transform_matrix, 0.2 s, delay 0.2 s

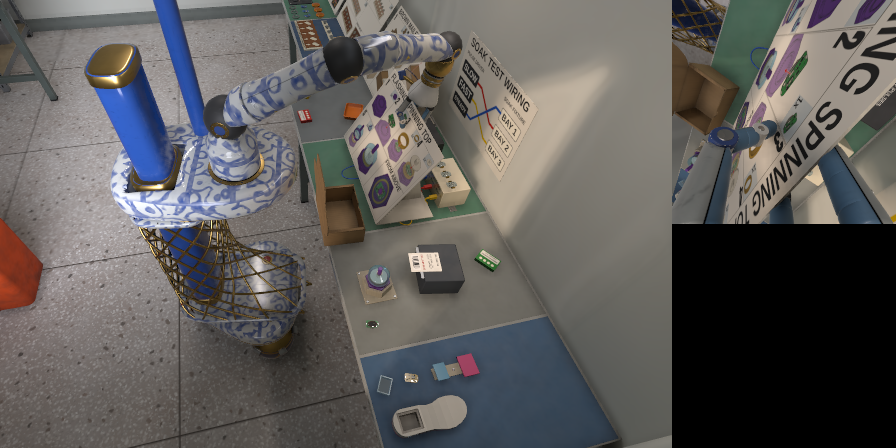R 572 119 1025, -22 -3 -97, 96 18 -23, 4, tips 0 -18 146, 5 -3 145, -4 -4 145. Base. Camera 273 -845 1808, 6 60 -80, 100 -5 4
matrix: -0.180 0.958 -0.225 0.572 0.984 0.178 -0.029 0.119 0.012 -0.226 -0.974 1.025; gripper: 0.004; thumb: 0.000 -0.018 0.146; index: 0.005 -0.003 0.145; middle: -0.004 -0.004 0.145
base: 0.000 0.000 0.000

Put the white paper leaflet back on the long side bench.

matrix: -0.181 0.964 -0.195 0.569 0.983 0.180 -0.026 0.118 0.010 -0.196 -0.981 1.023; gripper: 0.034; thumb: 0.000 0.015 0.125; index: -0.024 -0.016 0.120; middle: 0.026 -0.017 0.119
